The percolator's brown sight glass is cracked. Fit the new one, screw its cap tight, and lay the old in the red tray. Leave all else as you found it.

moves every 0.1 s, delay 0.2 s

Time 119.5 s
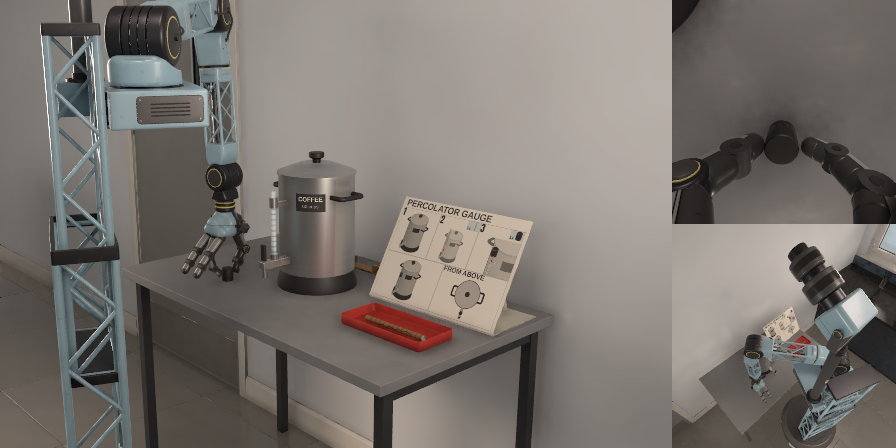C514 R418681836500600499426499432037t500468675i530624657m500528677r470624658e411497831

Rt500502501m500498501
Rt500502500m500497500
Rt500511497i500497503m500484495r500496503
Rt500519494i500493506m500474490r500493506
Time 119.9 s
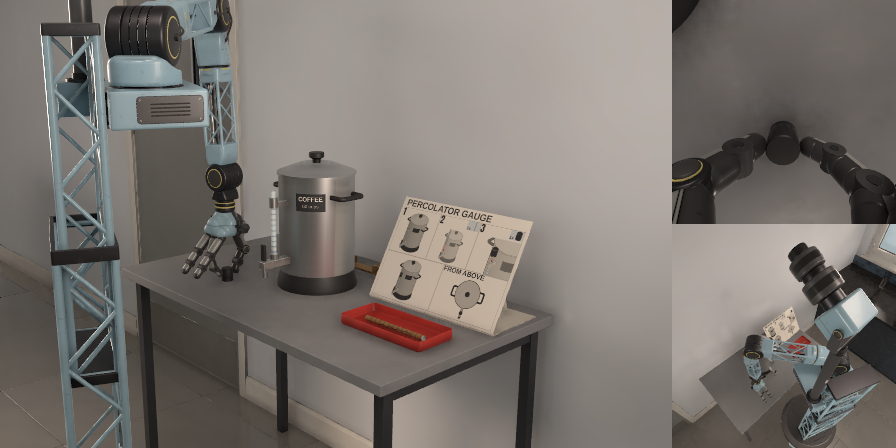C514 R418681836500600499426500432034t500469676i530624657m500527678r470625657e411497831

Rt500520493i500490508m500473489r500493506
Rm500473489r500492506
Ri500492506r500492506
Ri500492505r500492506
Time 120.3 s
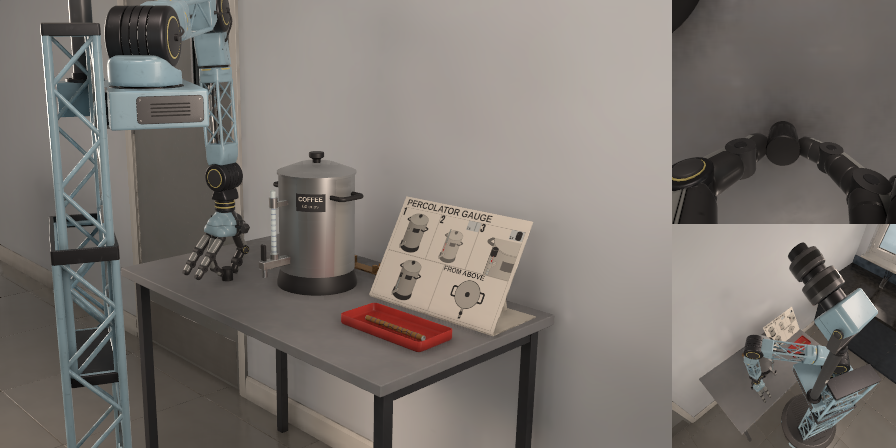C514 R418681836500600500426500432027t500473675i530618663m500523677r470619662e411497831

Ri500492505r500492505
Ri500493504r500493504
Ri500493504
Ri500493504r500494503
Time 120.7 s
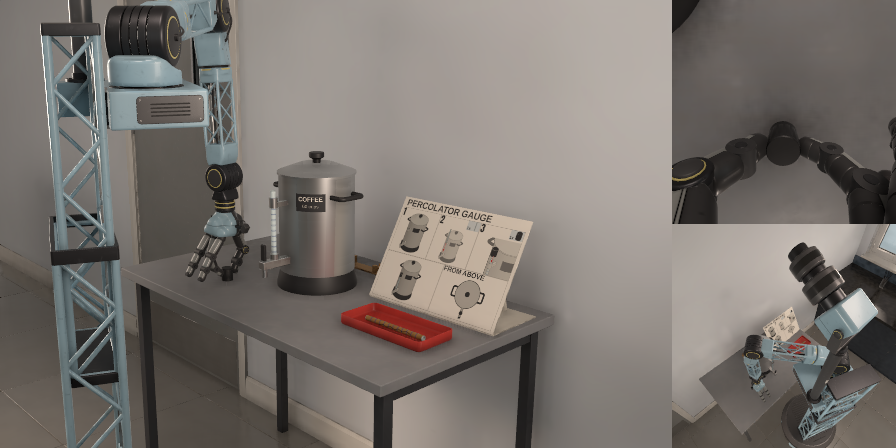C514 R419681836500600500426500432027t500473675i530609669m500523677r470611668e411497831

Ri500494503r500494503
Rr500494503
Ri500497501r500495502
Ri500497501r500495502
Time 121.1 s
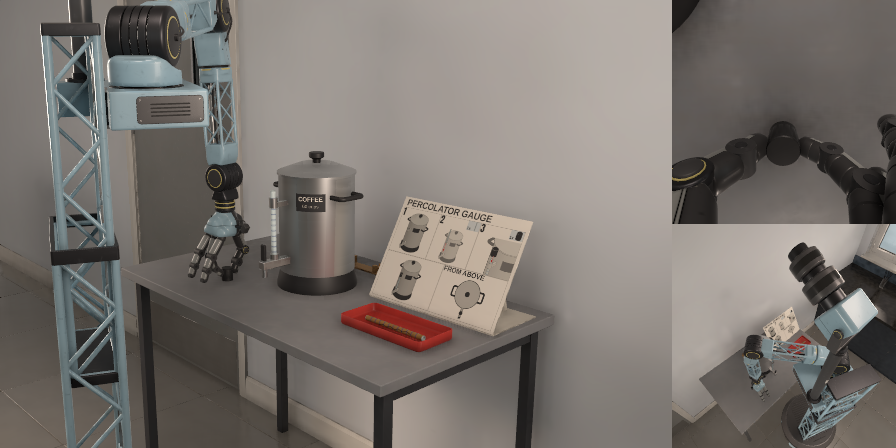C514 R419681836500600500426500432027t500473675i530600674m500523677r470601673e411497831

hold
hold
R500483499500501500500
R501465498500503500500
R504450495500510500500
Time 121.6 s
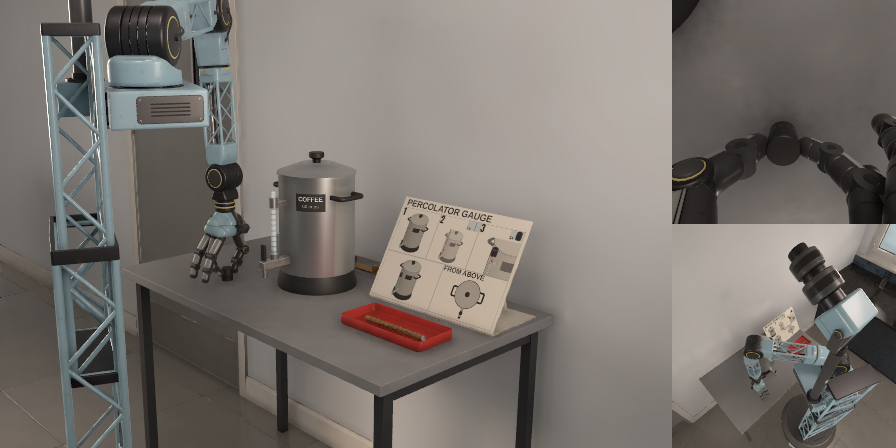C514 R419681836500600500426500432027t500473675i530595676m500523677r470595676e411497831

R508444489500517499500
R511443485500523498500
R513444481499527498500
R516445479499528499500
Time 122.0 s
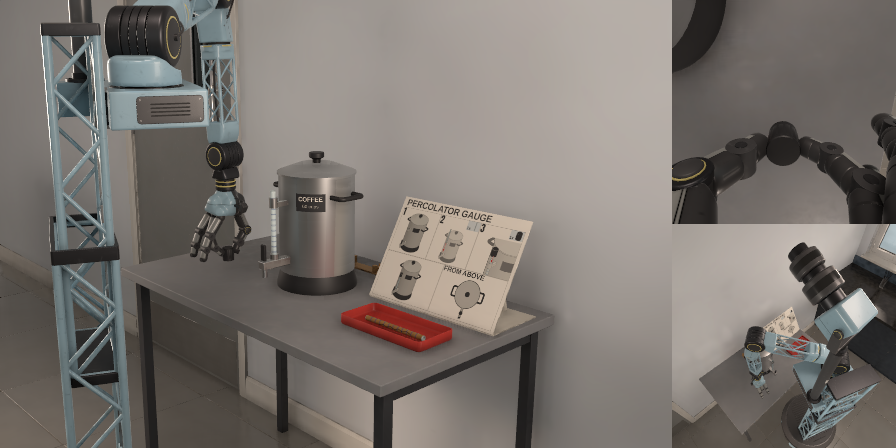C514 R421661834501600500418501443027t500473675i530595676m500523677r470595676e413477827

R518445478499527499500
R518446478499526499500
R518446479500525499500
R522447478500525499500
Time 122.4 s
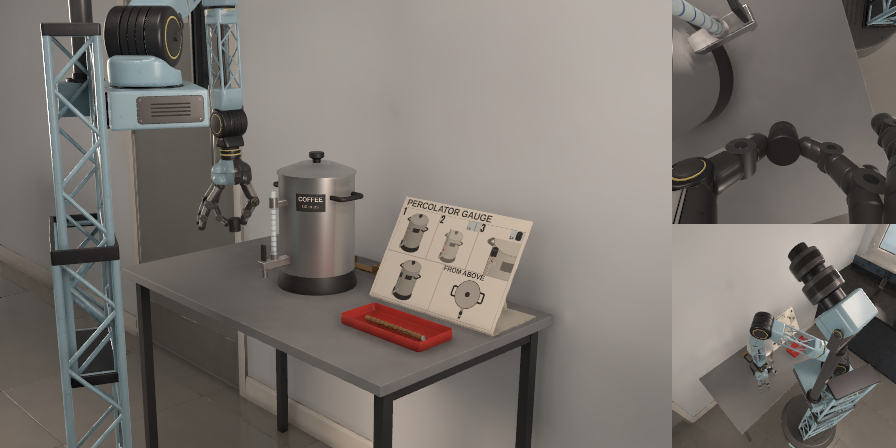C514 R427638826503600500402503480027t500473675i530595676m500523677r470595676e418454816

R525449477499526499500
R529454477499527500500
R533460477500528501500e533465452
R537470476501528502500e531475457
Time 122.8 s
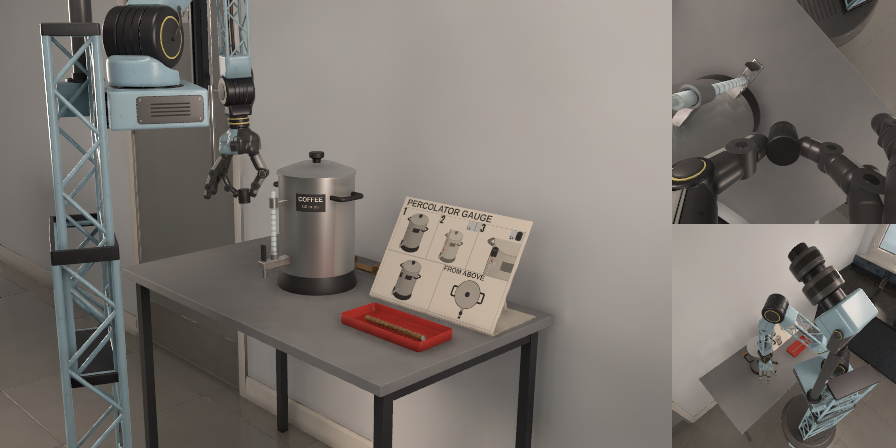C514 R436615816505600499402505517027t500473675i530595676m500523677r470595676e428432799

R538481477501527503500e531484464
R531496482501522503500e528497478
R521507488501515502500e523506492
R510508494500507501500e513507500
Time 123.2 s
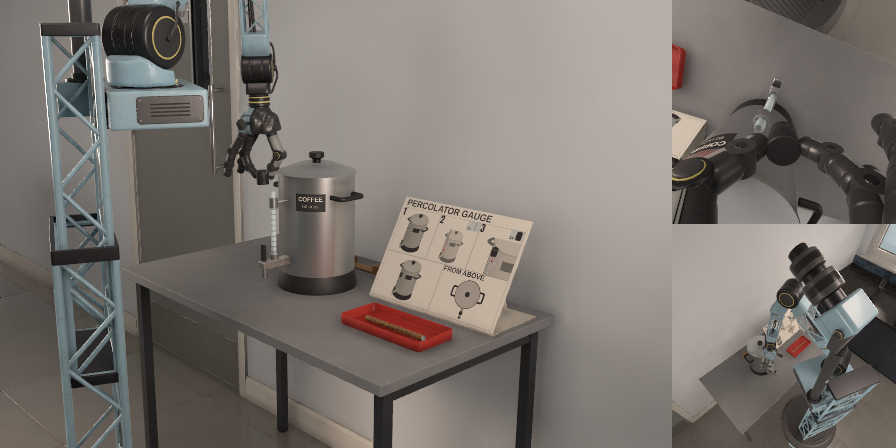C514 R451601806502600499417502555027t500473675i530595676m500523677r470595676e441420780

R504503499500502500500e504503501
hold
hold
R499506500
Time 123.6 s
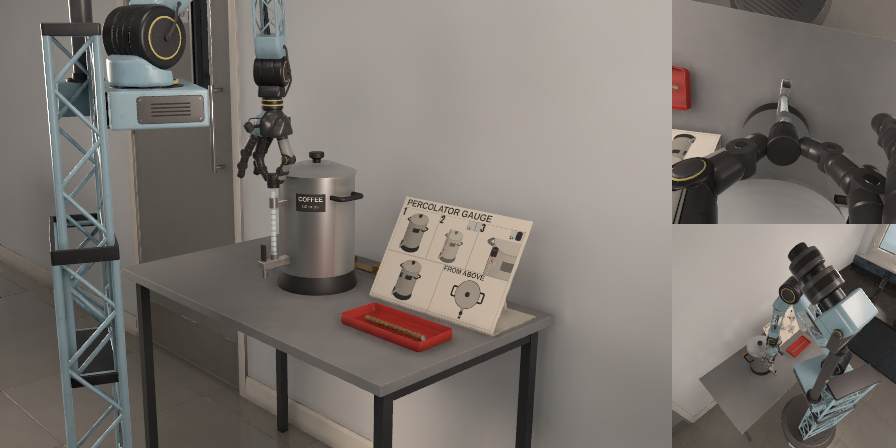C514 R456604803499600500425500566027t500473675i530595676m500523677r470595676e447422778

R499512500t500522492i500499500m500468486
R499515500t500523491m500467485
R500514500t500517494m500474490
R500511500t500506498i500501500m500491497
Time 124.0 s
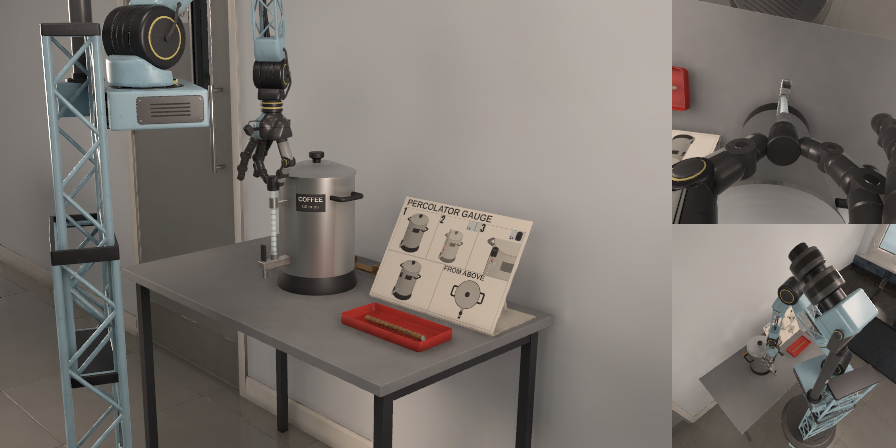C514 R456606803500600500425500566027t500473675i530595676m500523677r470595676e448424781

R500508499t500499500m500500501
R500504499m500501500
Rt500499500
Rt500499500m500500499
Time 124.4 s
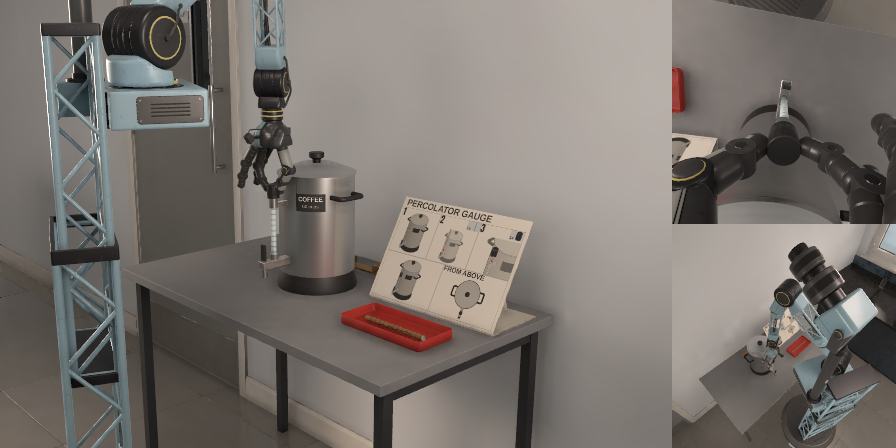C514 R456611803500600500425500566029t500473675i530595676m500525678r470595676e449429785

R499500498t500497500m500502499
R493500492t500496500
R489500485t500498500m500502500
R499499483i500505497m500502500r500505497
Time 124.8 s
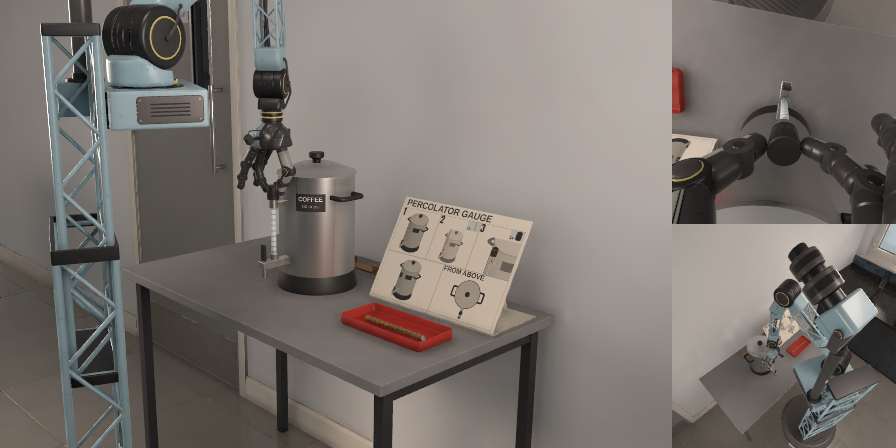C514 R456612803500600500425500566034t500470676i530595676m500527677r470595676e449429785

R513499487t500499500i500516491m500502501r500516491
R516500501i500517490r500517491
R513501514i500516490r500515491
R517501519i500512492r500512492
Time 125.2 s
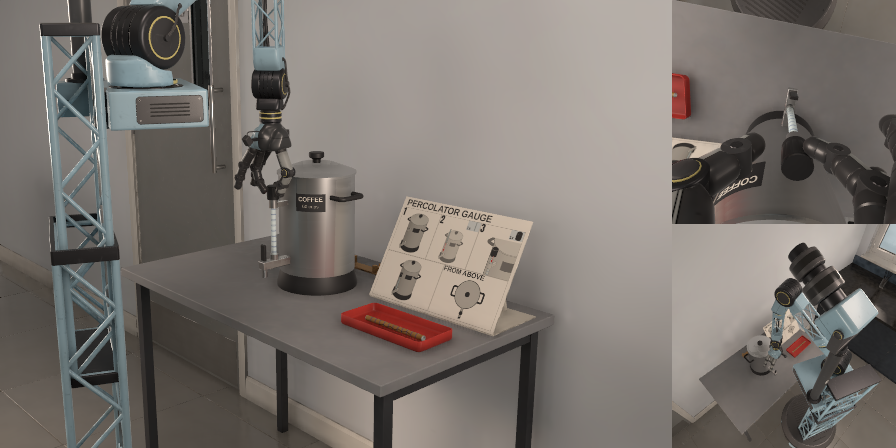C514 R456612797500600500425500566042t500468676i530605671m500533678r470605671e449428784

R520502516m500491498r500508494
R510501515m500489498
R495500517m500488498
R481500517i500500499m500493499
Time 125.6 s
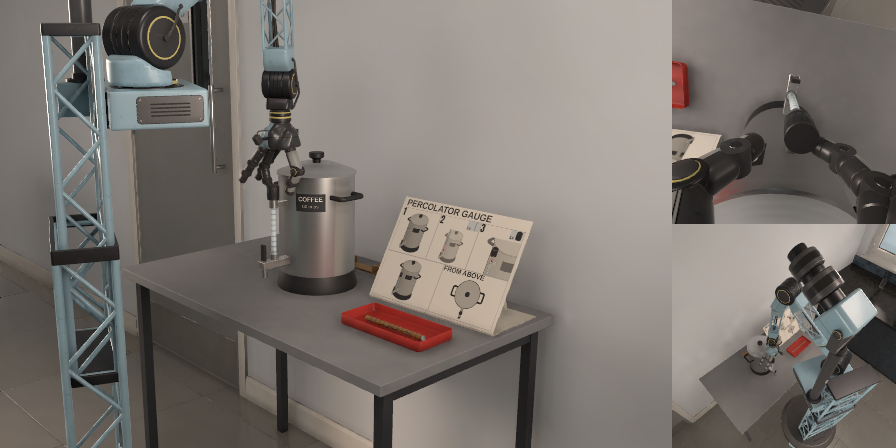C514 R463612804499600500425500566045t500468676i530620661m500536679r470619662e453429782

R478500513i500502498m500501500r500503498
R484500497i500504497r500504497
R489499484m500504501
R483500481
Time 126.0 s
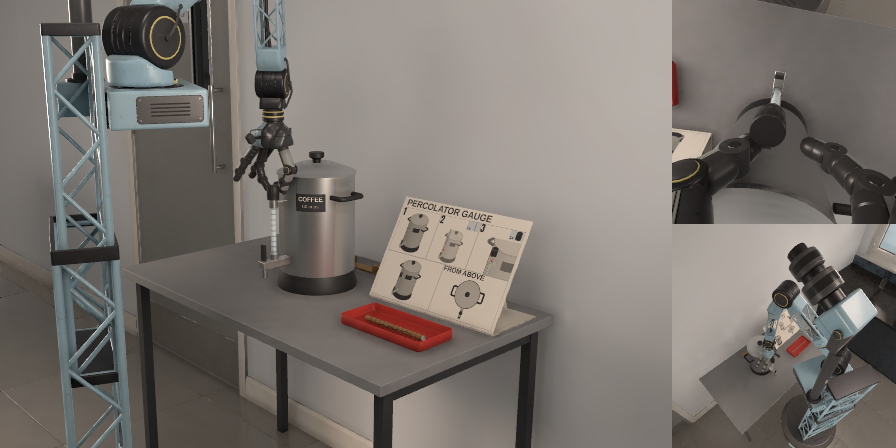C514 R456612810500600500425500566040t500464676i530621660m500528677r470622659e448430786

R479500485t500506499i500501499
R490500485t500509499
R506500482t500510499
R519500479
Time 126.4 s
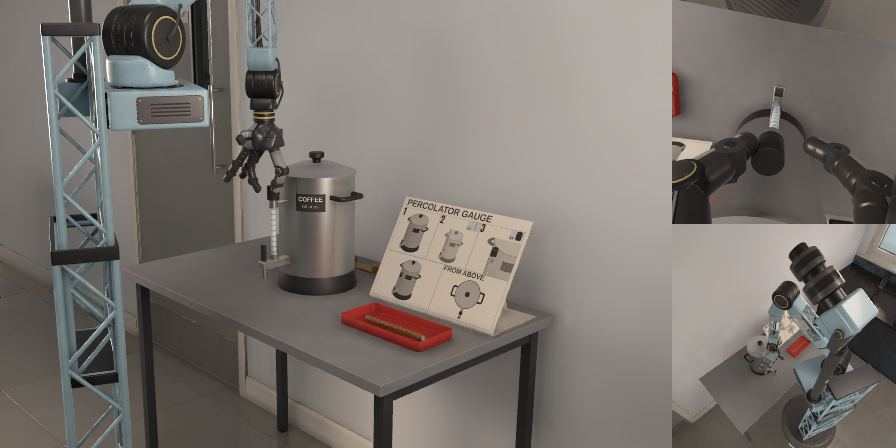C514 R450612803500600500425500566045t500462677i530622659m500530678r470624658e444429788

R523500483t500501500
R517500501t500498500i500503497r500500499
R511501518
R519501523m500494499r500502498
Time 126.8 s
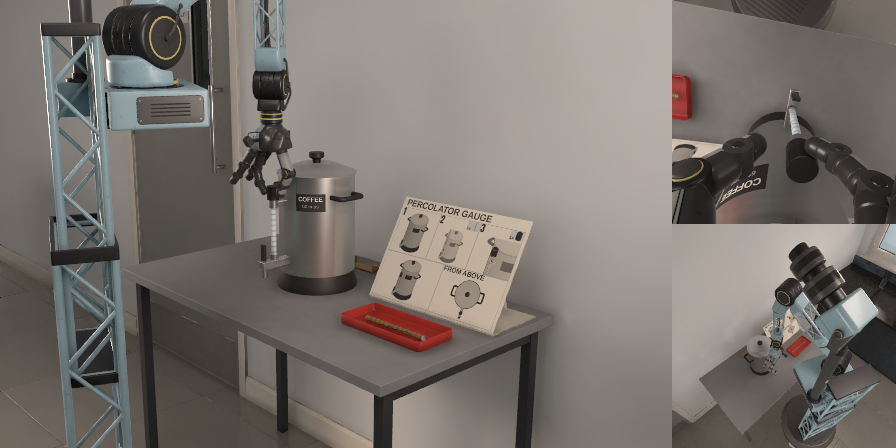C514 R457612795499600500425500566042t500470676i530622659m500535679r470624658e450428783

R524501518t500499500m500489498
R512501516m500487498
R492500519m500487498
R477500521
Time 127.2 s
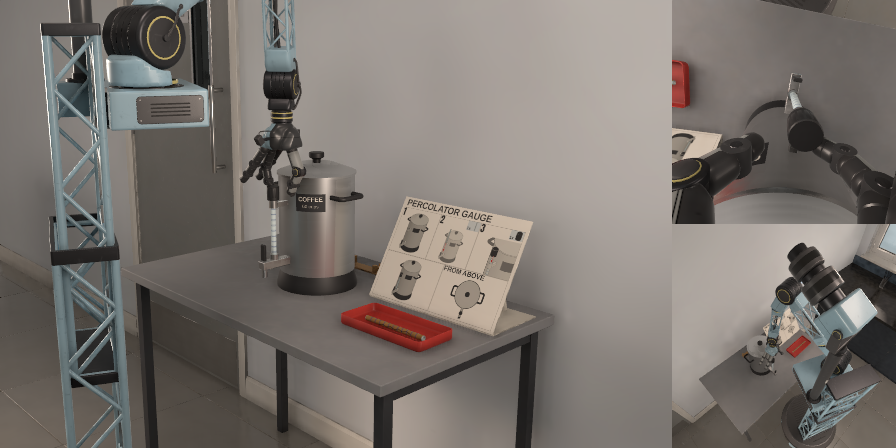C514 R464612804499600500425500566045t500468676i530622659m500536679r470622660e454430782

R474500516m500501500
R482500498m500504501
R488499481r500503497
R481500476t500504499
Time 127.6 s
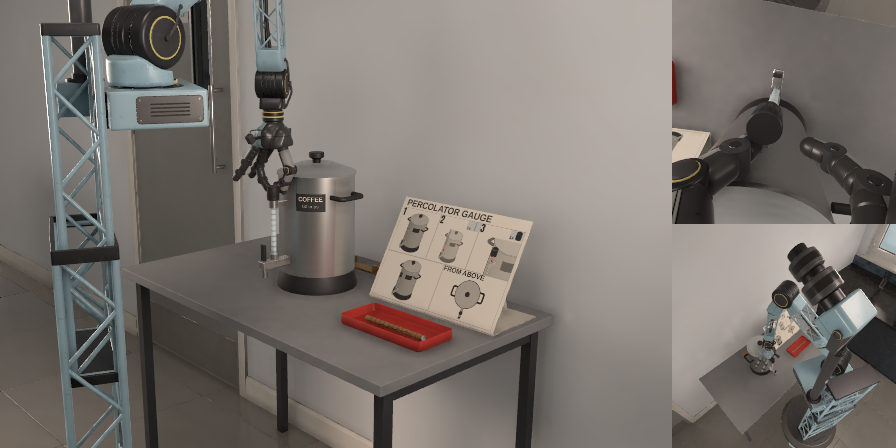C514 R456612811500600500425500566040t500465676i530622659m500527678r470623659e449431787

R475500482t500507499m500501500
R487501484t500510498
R506501482t500511498
R511500485
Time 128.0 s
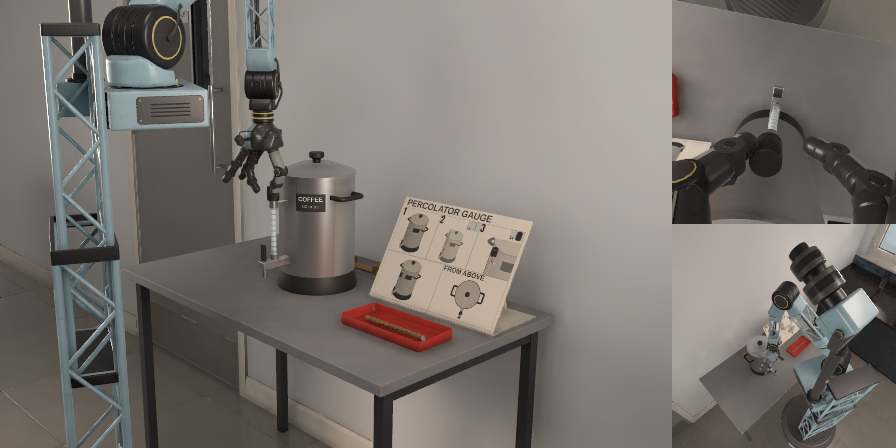C514 R449612803500600500425500566045t500462677i530622659m500530678r470622659e444429788

Rt500501500
R499500499t500498501
R499500501
R503500498
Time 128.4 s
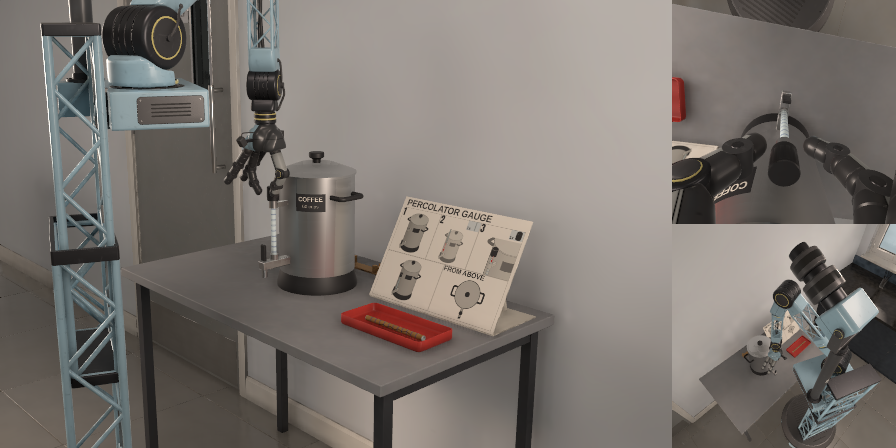C514 R452612798500600500425500566037t500470675i530622659m500530678r470622659e446429786

R513500490
R521500486t500499500
R519500501
R513500519
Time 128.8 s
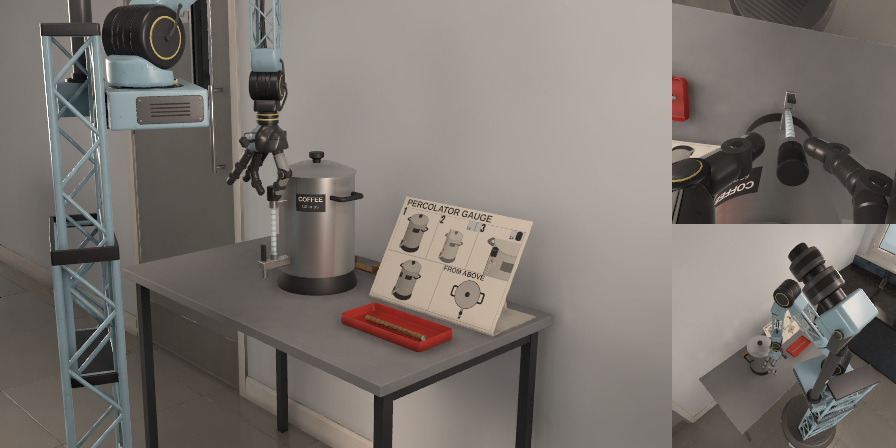C514 R455612796500600500425500566039t500468676i530622659m500530678r470622659e448429785

R521500526m500496499
R529501523m500489498
R514502519m500485498
R490500521m500485497
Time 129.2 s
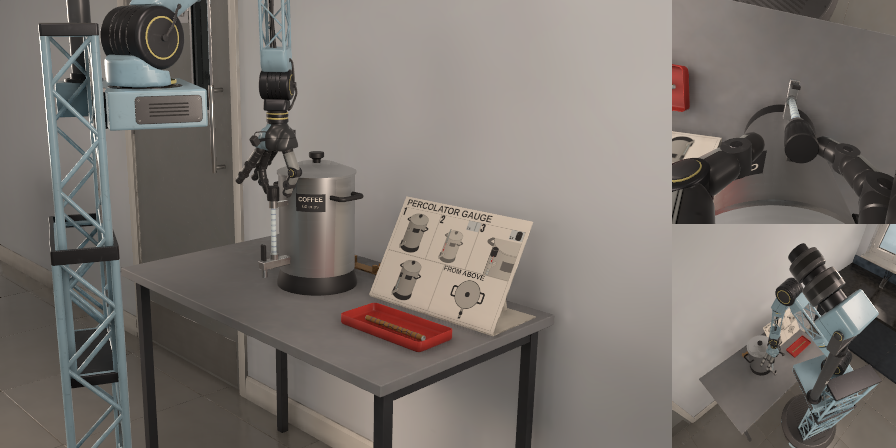C514 R462612802500600500424500566051t500467676i530622659m500541680r470622659e453430782

R473499525m500496499
R470500520m500502501
R480500498m500504501
R488499478
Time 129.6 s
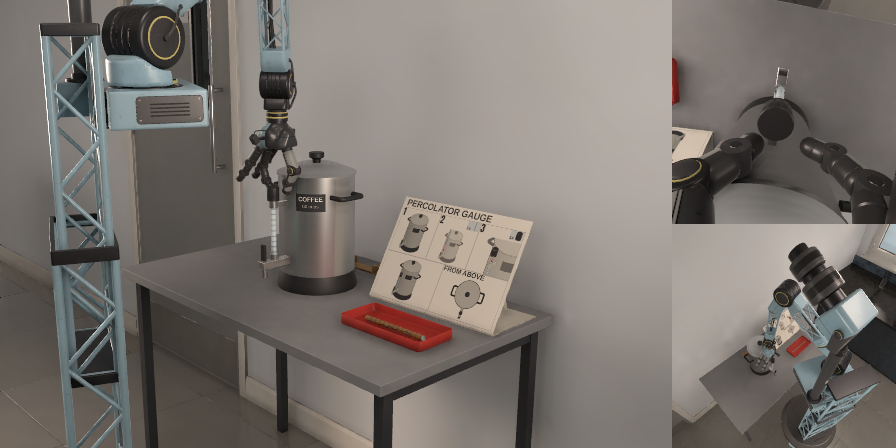C514 R459613810500600500425500566036t500467676i530622659m500527677r470622659e452431785

R479500472t500503499
R470500479t500508498
R485500483t500511498
R510500480t500512498
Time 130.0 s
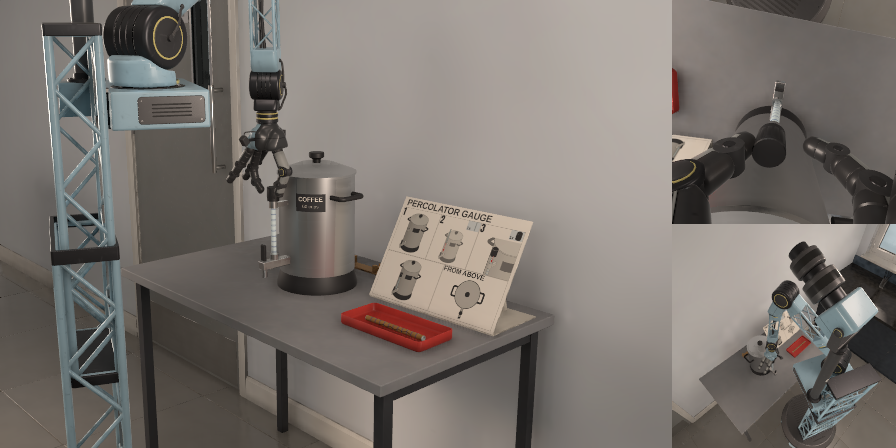C514 R453613805500600500425500566048t500459677i530622659m500530678r470622659e446430788

R527500475
R529500479t500501500
R519500501t500498500
R512501522
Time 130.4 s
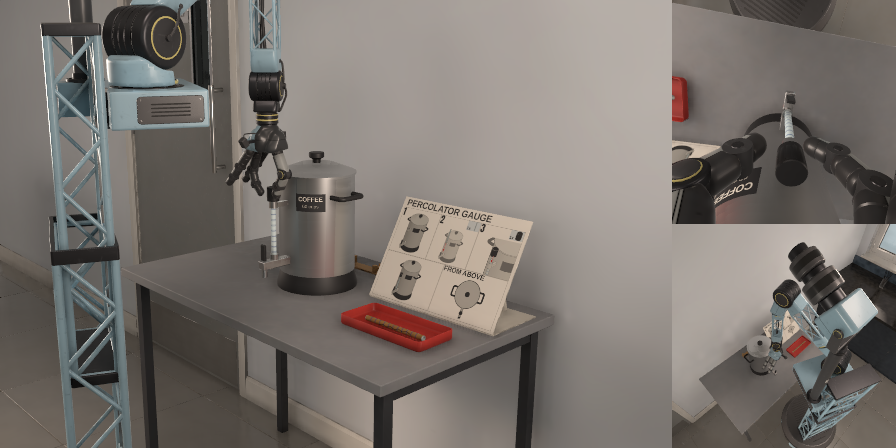C514 R455613795500600500425500566037t500470675i530622659m500530678r470622659e447429786

R521501527
R531501522m500492499
R514501518m500487498
R489500521m500486498
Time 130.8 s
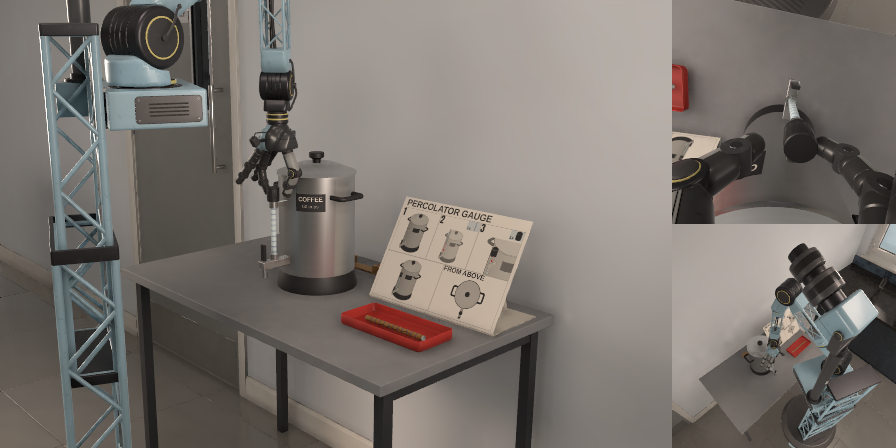C514 R462613802500600500424500566050t500468675i530622659m500541679r470622659e454430783

R472499525m500495499
R471500520m500501500
R481500498
R488500478
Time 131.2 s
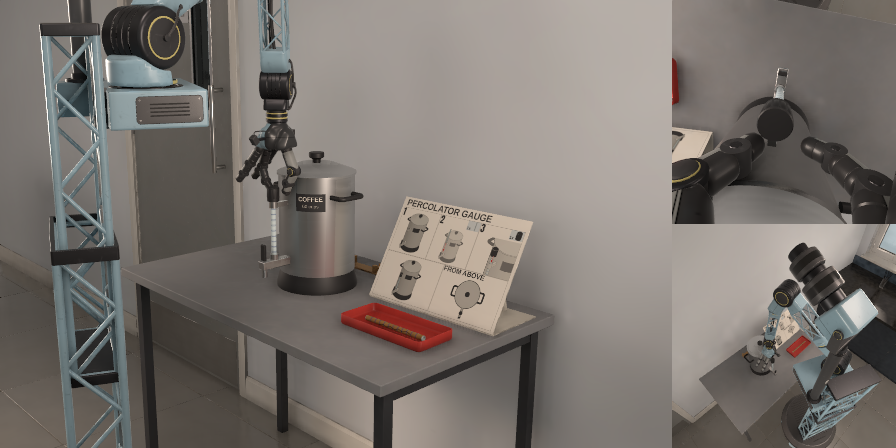C514 R459613810500600500425500566036t500468675i530622659m500528678r470622659e452431785

R479500473t500502500
R469500478
R484500483t500510499
R509501481t500512498
